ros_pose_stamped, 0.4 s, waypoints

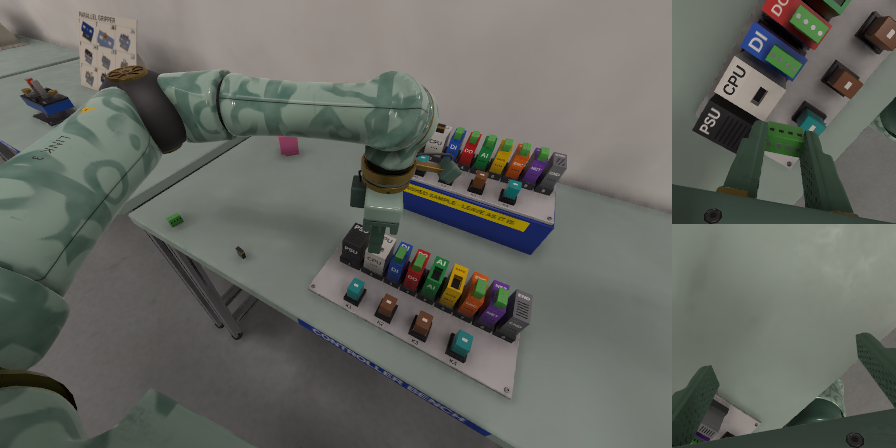R 452 -469 251, 0 0 -100, -70 -71 0, 110. L 456 78 135, -1 1 -100, -97 -22 1, 27. Base. Head 22 47. Camera 157 30 482, 64 26 -73, 37 -93 0
right_pose: {position: {x: 0.4521, y: -0.4690, z: 0.2508}, orientation: {x: -0.924, y: 0.381, z: 0.001, w: 0.001}}
right_gripper: {position: 0.1100}
left_pose: {position: {x: 0.4562, y: 0.0785, z: 0.1350}, orientation: {x: 0.782, y: -0.623, z: -0.005, w: 0.001}}
left_gripper: {position: 0.0268}
base: {forward: 0.0000, left: 0.0000, turn_left: 0.000}
head: {pan: 0.381, tilt: 0.813}

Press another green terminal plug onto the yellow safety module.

right_pose: {position: {x: 0.4520, y: -0.4689, z: 0.2508}, orientation: {x: -0.924, y: 0.381, z: 0.001, w: 0.002}}
left_pose: {position: {x: 0.4621, y: -0.0243, z: 0.1366}, orientation: {x: 0.695, y: -0.719, z: -0.003, w: 0.003}}
left_gripper: {position: 0.0000}
base: {forward: -0.0002, left: 0.0000, turn_left: 0.000}
